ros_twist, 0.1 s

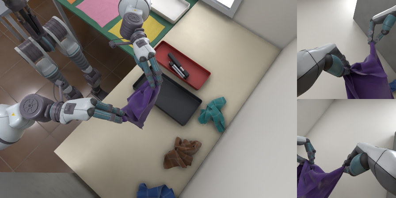R 597 -91 409, 73 46 -51, 48 18 86, 0, tips 19 50 153, 31 62 155, 6 62 154. L 600 94 358, 77 -37 -53, -48 21 -85, 0, tips 20 -48 154, 31 -63 155, 6 -62 155. Base. Camera 784 -165 1047, -21 27 -94, 78 63 0

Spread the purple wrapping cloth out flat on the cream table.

right_twist: {linear: {x: -0.002, y: -0.005, z: 0.082}, angular: {x: -0.17, y: -0.18, z: 0.03}}
right_gripper: {position: 0.000}
right_thumb: {thumb_x: 0.000, thumb_y: 0.000, thumb_z: 0.000}
right_index: {index_x: 0.000, index_y: 0.000, index_z: 0.000}
right_middle: {middle_x: 0.000, middle_y: 0.000, middle_z: 0.000}
left_twist: {linear: {x: -0.006, y: 0.019, z: -0.034}, angular: {x: 0.11, y: 0.11, z: 0.00}}
left_gripper: {position: 0.000}
left_thumb: {thumb_x: 0.000, thumb_y: 0.000, thumb_z: 0.000}
left_index: {index_x: 0.000, index_y: 0.000, index_z: 0.000}
left_middle: {middle_x: 0.000, middle_y: 0.000, middle_z: 0.000}
cmd_vel: {linear: {x: 0.000, y: 0.000}, angular: {z: 0.00}}
